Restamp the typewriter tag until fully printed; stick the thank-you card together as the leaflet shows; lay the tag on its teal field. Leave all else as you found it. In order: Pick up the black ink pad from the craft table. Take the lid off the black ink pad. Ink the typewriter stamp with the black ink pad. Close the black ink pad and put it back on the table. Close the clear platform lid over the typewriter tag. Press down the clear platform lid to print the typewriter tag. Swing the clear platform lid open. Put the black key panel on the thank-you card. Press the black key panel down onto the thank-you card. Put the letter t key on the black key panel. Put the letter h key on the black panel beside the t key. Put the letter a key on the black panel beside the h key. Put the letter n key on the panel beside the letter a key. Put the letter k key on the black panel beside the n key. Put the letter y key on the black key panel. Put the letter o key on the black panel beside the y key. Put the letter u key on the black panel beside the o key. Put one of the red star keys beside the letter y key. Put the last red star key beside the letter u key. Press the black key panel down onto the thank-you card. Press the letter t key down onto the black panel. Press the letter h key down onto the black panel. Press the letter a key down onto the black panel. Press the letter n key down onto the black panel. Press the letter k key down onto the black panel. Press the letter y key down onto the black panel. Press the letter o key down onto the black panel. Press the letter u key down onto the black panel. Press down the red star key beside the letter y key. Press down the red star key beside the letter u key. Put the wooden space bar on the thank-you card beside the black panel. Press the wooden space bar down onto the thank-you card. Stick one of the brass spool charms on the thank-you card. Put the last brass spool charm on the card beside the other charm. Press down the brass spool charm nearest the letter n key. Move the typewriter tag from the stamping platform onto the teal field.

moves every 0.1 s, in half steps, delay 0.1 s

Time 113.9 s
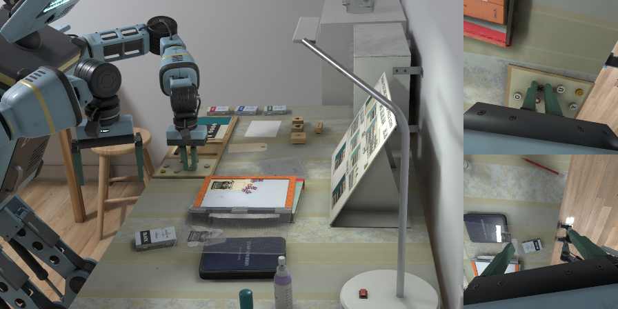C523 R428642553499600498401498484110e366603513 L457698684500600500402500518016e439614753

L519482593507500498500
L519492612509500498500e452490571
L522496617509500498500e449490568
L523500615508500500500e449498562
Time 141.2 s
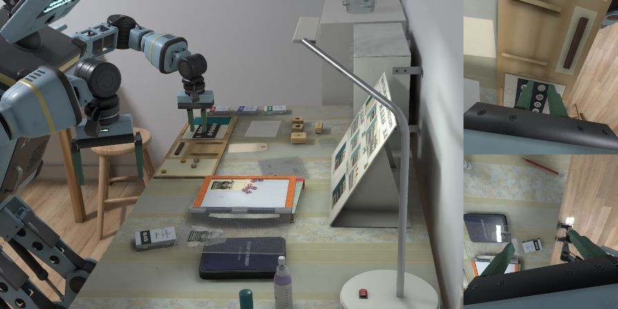C523 R428642554499600498401498484110e366603513 L462693745500600500401500517028e400617791

L498500387
L498500385500502500500
L498502385e577490435
L498504385e575490430
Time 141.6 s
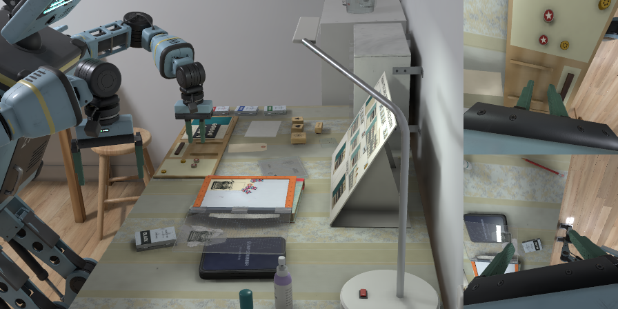C523 R428642554499600498401498484110e366604513 L461693719500600501402500518028e416614781

L499508404e560494436
L500514437
L501512467
L499510489
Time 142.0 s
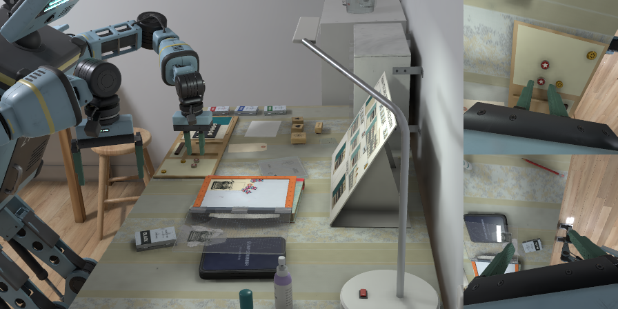C523 R428642553499600498401498484110e366603513 L461696701500600500402500518028e429613767

L501502498500500500500
hold
hold
hold
hold
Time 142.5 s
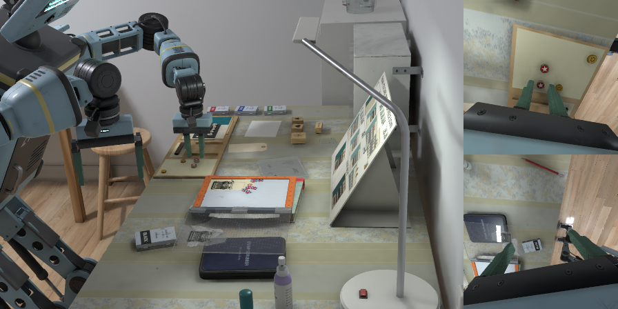C523 R428642553499600498401498484110e366603513 L461696700500600500402500518028e431613766

hold
L501512504
L501522504
L501520504
L500512500
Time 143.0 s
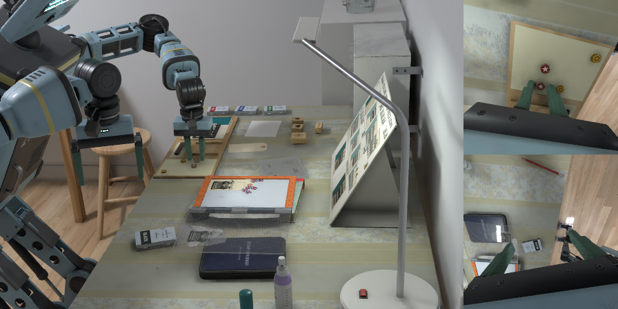C523 R428642553499600498401498484110e366603513 L461699701500600500402500518028e431615766

L500506500
hold
hold
hold
L500500500500500500471
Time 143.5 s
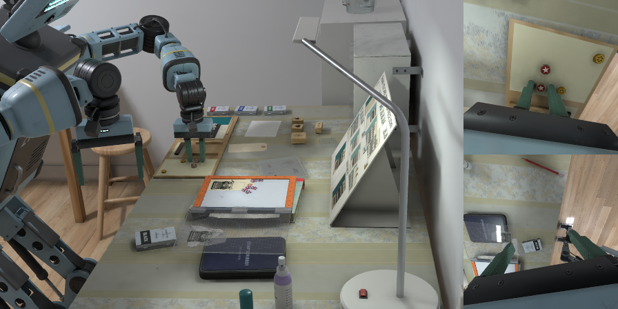C523 R428642553499600498401498484110e366603513 L461700701500600500402500518028e431615766

hold
hold
hold
L501490504
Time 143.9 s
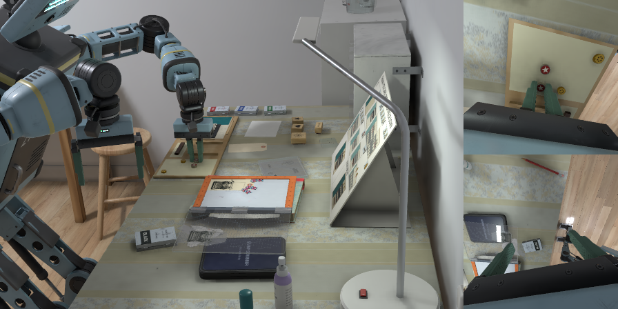C523 R428642553499600498401498484110e366603513 L461700701500600500402500518016e431615766

L500474513
L502470542502500501500
L504478585506500500500e456488550
L505488612507500498500e441496560
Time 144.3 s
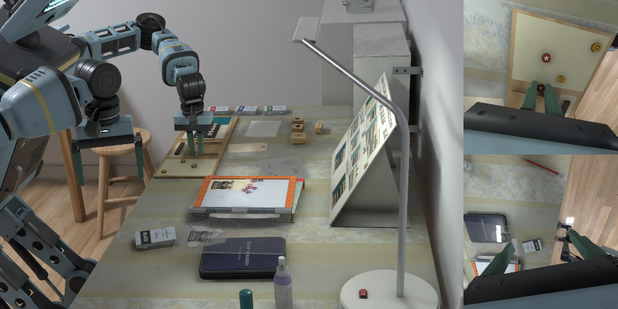C523 R428643553499600499401498484110e366603513 L462696708500600502402500518016e428614769

L505494620507500498500e434500562
L506498621509500498500
L506500621508498500500
L508498621509498498500
